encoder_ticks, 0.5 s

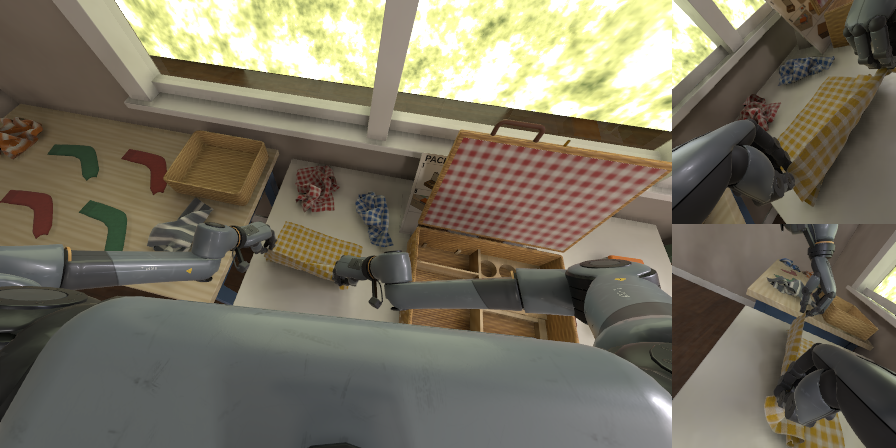R joints 34 44 -99 102 11 -19 42, 303 1 839, -15 6 -99, 39 92 0, 0, tips 18 51 119, 24 57 124, 6 53 123, -14 43 56. L joints 19 74 -82 106 -9 -17 72, 378 254 868, -8 4 -100, -84 54 9, 0, tips 18 -42 122, 24 -58 125, 6 -55 124, -14 -42 56. Torso joints 866. Base. Head 6 63. Camera 113 6 1601, 45 5 -89, 10 -99 0
2436,2552,916,3206,2179,1837,2526,0,18,51,119,24,57,124,6,53,123,-14,43,56,2265,2893,1114,3255,1949,1858,2872,0,18,-42,122,24,-58,125,6,-55,124,-14,-42,56,866,0,0,2048,2114,2764

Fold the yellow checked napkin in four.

2561,2503,826,3098,2343,1959,2514,0,21,70,108,23,40,117,6,40,116,-13,43,57,2498,2791,912,3139,2170,1853,2804,0,19,-55,116,24,-47,121,6,-48,120,-13,-42,57,868,0,0,2048,2113,2764
